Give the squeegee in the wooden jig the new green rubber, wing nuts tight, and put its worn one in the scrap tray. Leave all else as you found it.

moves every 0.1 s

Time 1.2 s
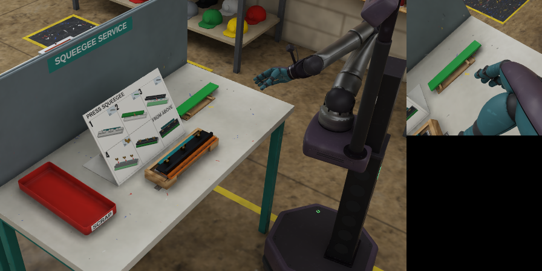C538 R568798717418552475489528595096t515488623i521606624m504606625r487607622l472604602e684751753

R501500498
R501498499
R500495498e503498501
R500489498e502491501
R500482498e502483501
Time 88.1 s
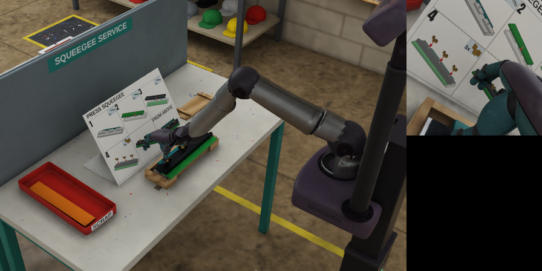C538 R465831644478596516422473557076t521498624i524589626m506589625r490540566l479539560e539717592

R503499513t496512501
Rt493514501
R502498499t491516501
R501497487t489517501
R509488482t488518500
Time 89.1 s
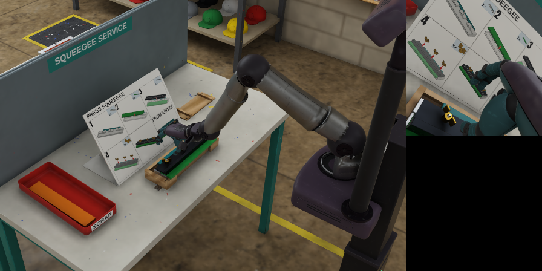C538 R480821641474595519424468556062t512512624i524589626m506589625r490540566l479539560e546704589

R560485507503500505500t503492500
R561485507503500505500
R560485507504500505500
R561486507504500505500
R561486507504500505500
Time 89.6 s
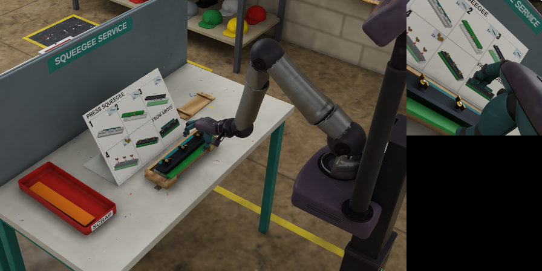C538 R506814644467591524426459554070t514504624i524589626m506589625r490540566l479539560e555696596

R561486507503500505500
R560486507503500505500
R559486506503500505500
R546490504503500504500
R527495503
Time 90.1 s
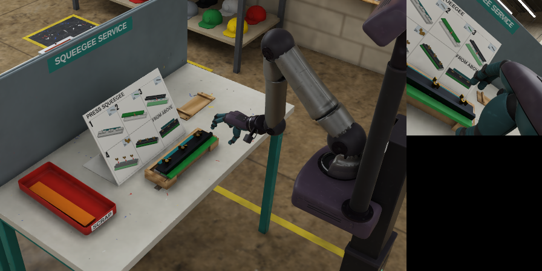C538 R530808647461587529430451551070t514504624i524589626m506589625r490540566l479539560e563692604

R510499501
hold
hold
hold
hold
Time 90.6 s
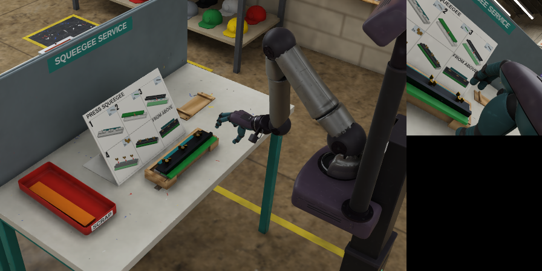C538 R532807647460587530430450551070t514504624i524589626m506589625r490540566l479539560e564692605

R501501501
hold
hold
hold
hold
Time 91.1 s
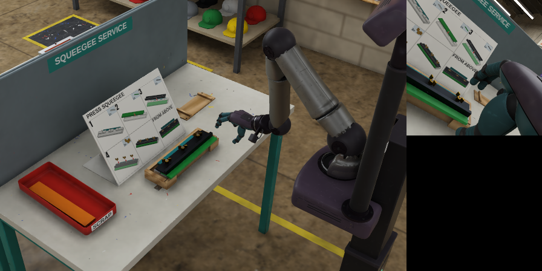C538 R532808647460587530430450551070t514504624i524589626m506589625r490540566l479539560e564692605

done
